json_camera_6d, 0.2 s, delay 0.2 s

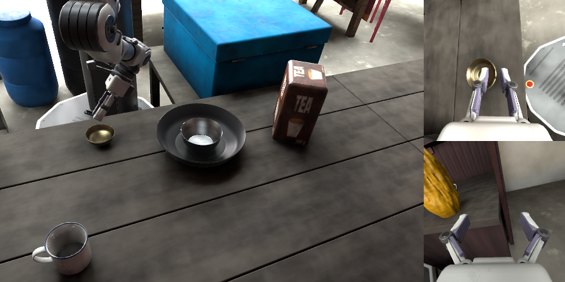R -962 -41 928, 46 69 -56, -89 40 -24, 96. L -346 -84 1056, -56 81 15, -37 -41 83, 25. Camera 755, 9 -73 -68
{"right": {"position": [-0.962, -0.041, 0.928], "rotation": [-0.057, -0.611, -0.790, -0.886, 0.396, -0.242], "gripper": 0.096}, "left": {"position": [-0.346, -0.084, 1.056], "rotation": [-0.737, -0.415, -0.534, -0.371, -0.412, 0.832], "gripper": 0.025}}

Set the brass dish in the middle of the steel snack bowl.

{"right": {"position": [-0.962, -0.041, 0.928], "rotation": [-0.057, -0.611, -0.789, -0.886, 0.395, -0.243], "gripper": 0.096}, "left": {"position": [-0.354, -0.055, 1.070], "rotation": [-0.737, -0.414, -0.534, -0.371, -0.412, 0.832], "gripper": 0.025}}
